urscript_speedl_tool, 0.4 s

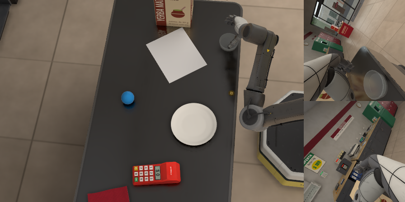R 273 1423 1313, -90 4 -44, -43 12 89, 104, tips 9 -10 133, 25 112 135, 7 113 135, -11 113 131. L 242 1765 1122, -43 90 6, -8 3 -100, 104, tips 9 10 133, 25 -112 135, 7 -113 135, -11 -113 131. Camera 1872, -6 91 41, 100 7 0

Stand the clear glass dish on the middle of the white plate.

speedl(in_tool([0.000, -0.001, 0.001, 0.00, 0.00, 0.00]), a=5) # right
rq_move(0) # right
set_thumb([0.000, 0.000, 0.000]) # right
set_index([0.000, 0.000, 0.000]) # right
set_middle([0.000, 0.000, 0.000]) # right
set_ring([0.000, 0.000, 0.000]) # right
speedl(in_tool([0.018, -0.018, 0.003, -0.01, -0.07, 0.15]), a=5) # left
rq_move(0) # left
set_thumb([0.000, 0.000, 0.000]) # left
set_index([0.000, 0.000, 0.000]) # left
set_middle([0.000, 0.000, 0.000]) # left
set_ring([0.000, 0.000, 0.000]) # left
